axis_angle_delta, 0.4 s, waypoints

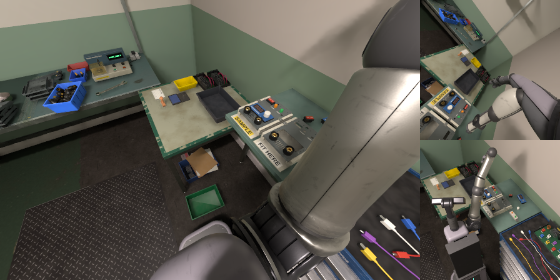R 347 -426 499, 0 0 -100, 100 0 0, 81, tips 13 -11 103, 20 89 104, 5 90 105, -9 33 56. Base. Head -26 54. Camera 116 -34 504, 53 -26 -81, -44 -90 0

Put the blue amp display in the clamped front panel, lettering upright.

position: -0.4 -0.6 -1.2; rotation: 0.03 0.00 -1.00 3.5; gripper: 7.6; thumb: 0.0 0.5 0.1; index: 0.0 -0.8 0.1; middle: 0.0 -0.5 0.0; ring: 0.0 0.0 0.1
base: 0.0 0.0 0.0
